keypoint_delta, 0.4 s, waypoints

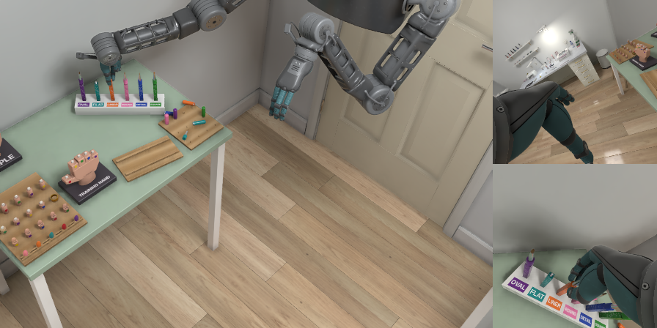R -367 1410 1556, 0 99 -11, -3 11 99, 11, tips 15 33 124, 24 59 125, 7 60 125, -10 42 56. L 190 1163 1232, 0 100 0, 52 0 85, 96, tips 15 12 123, 21 -106 124, 4 -106 125, -13 -107 122. Base. Camera 2301, 5 76 65, 100 -7 0

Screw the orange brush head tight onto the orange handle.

R493500496545500516493501501t500499500i500502500m500502500r500499505 L501500501 B500500500
